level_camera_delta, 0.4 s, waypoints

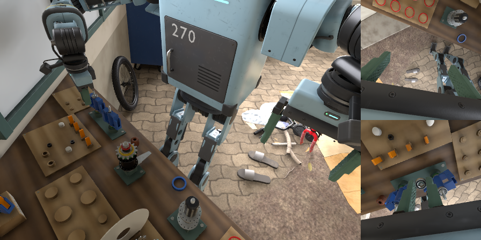R -292 478 576, -1 100 0, -58 0 81, 20. L 232 278 223, 0 100 0, -78 0 62, 110. Base. Camera 1427, 6 69 72, 100 -8 0

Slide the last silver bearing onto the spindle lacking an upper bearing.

R574481473500500500480 L500500500 B500500500
